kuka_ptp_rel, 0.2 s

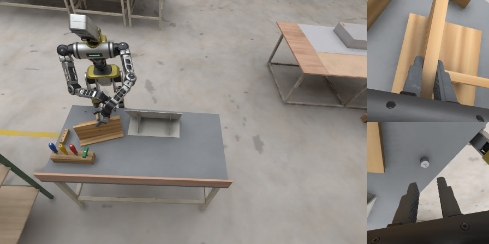R joints 38 -3 -49 83 -128 100 116, 369 94 65, -23 35 -91, -84 -55 0, 28. L joints 75 10 -71 45 -83 68 -54, 608 -5 157, 9 -59 -80, -99 -15 0, 16. Torso joints 422. Base. Camera 1594 326 1437, -58 19 -79, 19 98 10

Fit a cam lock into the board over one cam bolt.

R: PTP_REL {A1 0.10, A2 0.05, A3 0.08, A4 -0.35, A5 0.05, A6 -0.13, A7 -0.31}
L: GRIP(0.7)
